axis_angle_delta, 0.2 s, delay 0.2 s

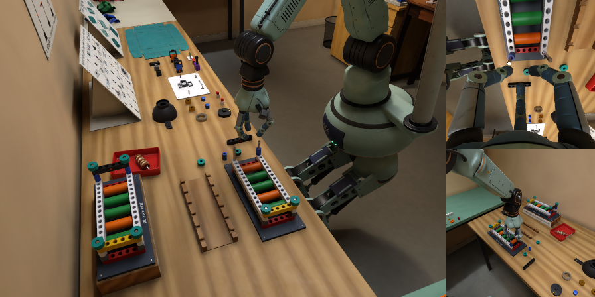R 396 126 127, 0 0 -100, 87 -49 0, 32, tips 0 -24 146, 21 12 146, -21 12 147. Base. Camera 647 838 683, -17 -75 -64, -97 25 -3

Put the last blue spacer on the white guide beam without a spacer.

position: 5.3 -3.8 -4.3; rotation: -0.02 0.02 -1.00 8.5; gripper: 3.2; index: 0.0 0.0 0.0; middle: 0.0 0.0 0.0
